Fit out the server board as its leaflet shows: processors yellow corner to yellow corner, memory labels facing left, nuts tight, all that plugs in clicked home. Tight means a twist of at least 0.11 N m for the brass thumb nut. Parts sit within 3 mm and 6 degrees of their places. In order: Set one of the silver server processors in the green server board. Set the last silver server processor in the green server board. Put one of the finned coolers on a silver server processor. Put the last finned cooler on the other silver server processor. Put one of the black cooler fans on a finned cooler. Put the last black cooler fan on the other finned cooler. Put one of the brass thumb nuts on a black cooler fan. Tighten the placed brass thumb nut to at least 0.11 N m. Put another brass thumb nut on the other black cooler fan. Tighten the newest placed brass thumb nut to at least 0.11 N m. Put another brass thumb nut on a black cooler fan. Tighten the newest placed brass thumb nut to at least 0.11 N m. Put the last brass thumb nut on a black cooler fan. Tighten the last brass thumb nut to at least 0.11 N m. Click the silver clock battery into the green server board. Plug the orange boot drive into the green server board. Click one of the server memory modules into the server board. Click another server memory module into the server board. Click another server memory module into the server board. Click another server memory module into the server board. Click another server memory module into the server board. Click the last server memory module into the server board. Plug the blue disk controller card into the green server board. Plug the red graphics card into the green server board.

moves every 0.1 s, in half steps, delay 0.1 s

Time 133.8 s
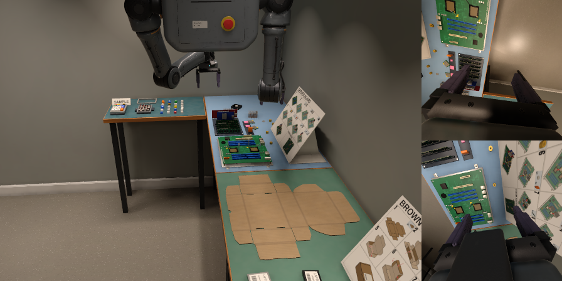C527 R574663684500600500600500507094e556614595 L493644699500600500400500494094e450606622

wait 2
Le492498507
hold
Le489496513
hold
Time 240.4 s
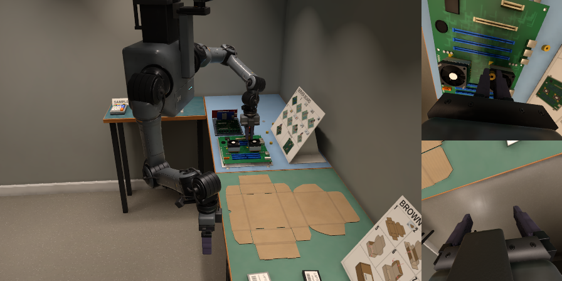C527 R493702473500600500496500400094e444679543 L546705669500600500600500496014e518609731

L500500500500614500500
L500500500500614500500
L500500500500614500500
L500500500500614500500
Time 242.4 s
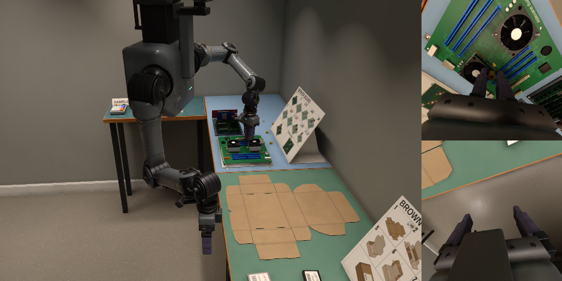C527 R493702473500600500496500400094e444679543 L546705669500600500438500579024e519607731

hold
hold
hold
L500500500500452500500
L500500500500406500500
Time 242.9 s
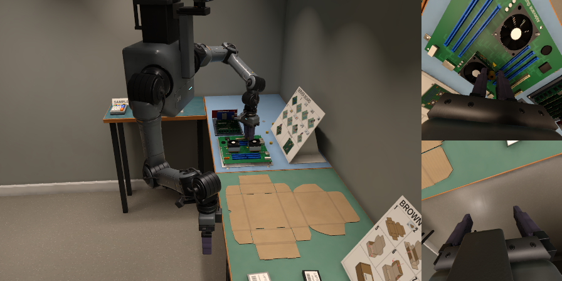C527 R493702473500600500496500400094e444679543 L546705669500600500435500576023e519607731

L500500500500392500500
L500500500500390500500
L500500500500390500500
L498500501500390500500
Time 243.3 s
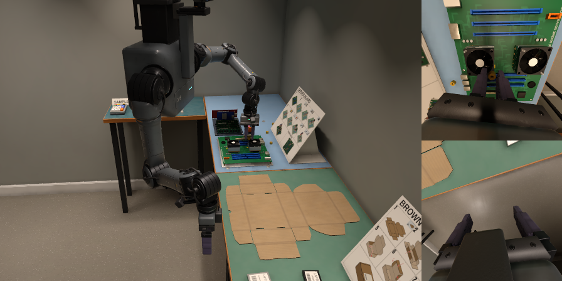C527 R493702473500600500496500400094e444679543 L546705669500600500400500503023e519608731

L500500500500390500500
L500498500500390500500
L499500498500390500500e503496498
L499500498500390500500
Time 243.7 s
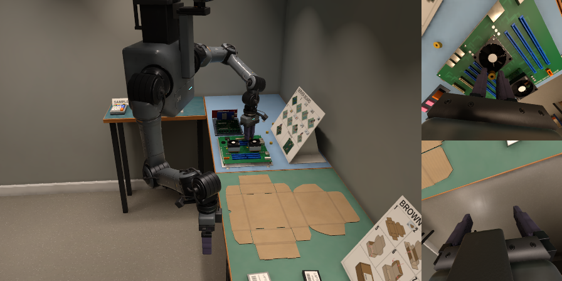C527 R493702473500600500496500400094e444679543 L545705669500600500431500427023e518608731

L502500499500390500500
L498500501500390500500
L500500500500390500500
L500500500500390500500
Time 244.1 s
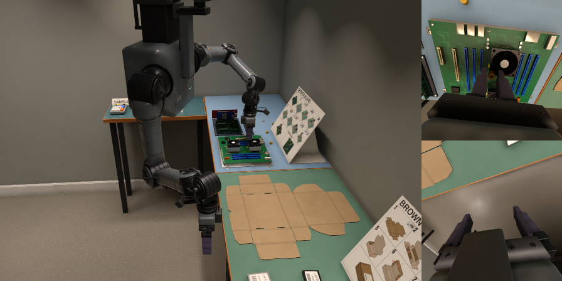C527 R493702473500600500496500400094e444679543 L545705669500600500508500400023e518608731

L500500500500390500500
L500498500500390500500
L500500500500390500500
L500500500500390500500
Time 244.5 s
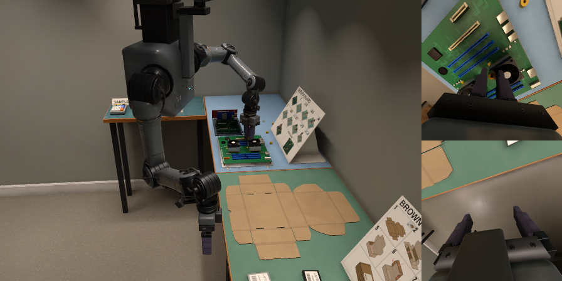C527 R493702473500600500496500400094e444679543 L545705669500600500580500440023e518608731

L500500500500390500500
L500500500500390500500e503496498
L500500500500390500500
L502498499500390500500
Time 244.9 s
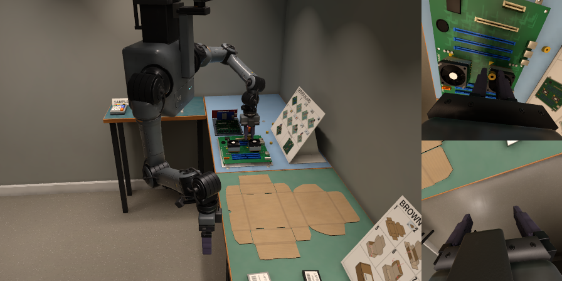C527 R493702473500600500496500400094e444679543 L545705669500600500598500520023e518608731

L500500500501390502500
L500500500500390500500
L500500500500390500500
L500500500500398500486
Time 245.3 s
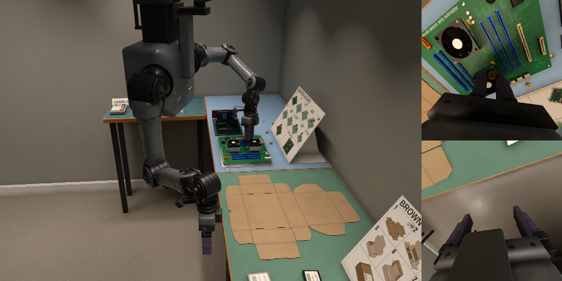C527 R493702473500600500496500400094e444679543 L546705669500600500550500586023e518609731

L500500500500436500500
hold
hold
hold
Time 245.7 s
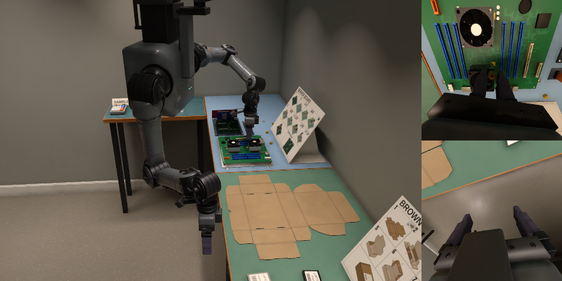C527 R493702473500600500496500400094e444679543 L546705669500600500514500599019e518609731

hold
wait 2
L500500500500546500500
L500500500500594500500
L500500500500608500500
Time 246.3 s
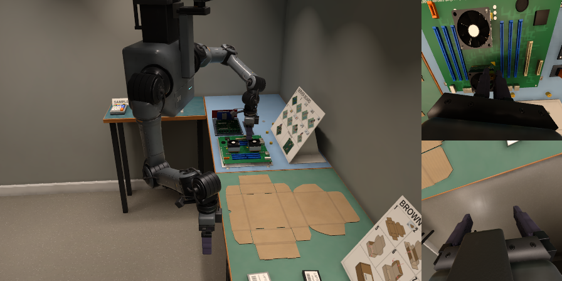C527 R493702473500600500496500400094e444679543 L546705669500600500528500596014e518609731

L500500500500610500500
L500500500500610500500e503492501
L500500500500610500500
L500500500500610500500
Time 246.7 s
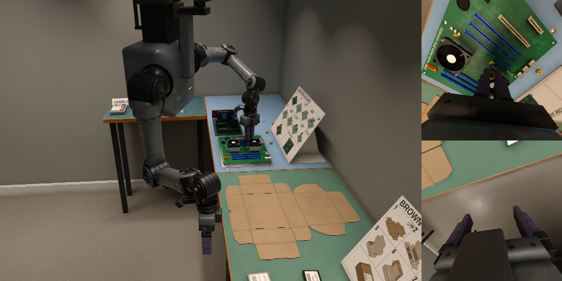C527 R493702473500600500496500400094e444679543 L546705669500600500590500543014e518609731

L500500500500610500500
L500500500500610500500
L500500500500610500500
L500500500500610500500
